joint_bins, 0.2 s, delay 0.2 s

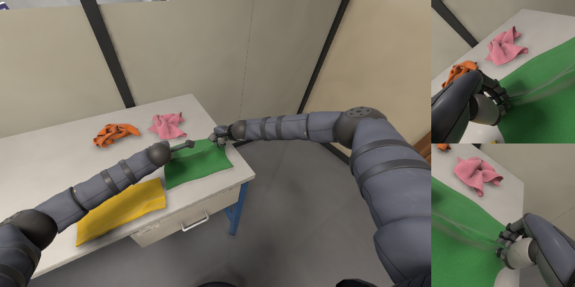R joints 85 30 -115 78 47 -30 70, 679 -122 859, 10 11 -99, 97 23 13, 3, tips 17 42 123, 22 60 126, 4 60 125, -12 54 122, -28 55 110. L joints 54 26 -71 91 16 -75 79, 628 93 859, 14 -5 -99, -96 -23 -13, 1, tips 17 -45 121, 21 -61 125, 3 -60 125, -13 -56 122, -27 -59 110. Torso joints 713. Base. Head -10 45. Camera 130 -14 1427, 70 -12 -71, -17 -98 0

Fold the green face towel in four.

134 128 130 129 137 125 121 0 128 128 128 128 128 128 128 128 128 128 128 128 128 128 128 133 128 132 130 131 125 124 0 128 128 128 128 128 128 127 129 128 128 129 128 128 128 128 128 128 128 128 128 128
